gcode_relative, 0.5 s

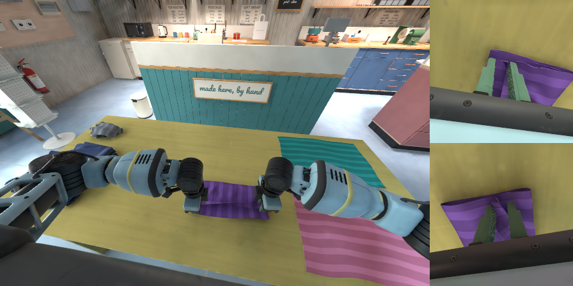R 433 -130 822, 0 0 -100, -100 -8 0, 20. L 394 113 822, 0 0 -100, 100 9 0, 20. Base. Head 9 43. Camera 172 12 1367, 72 11 -68, 15 -99 0

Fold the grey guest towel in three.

T1 G91 G1 X-13.8 Y-0.1 Z-1.1 A0.0 B0.0 C-0.2 S19.6
T2 G91 G1 X-10.6 Y-1.2 Z-0.3
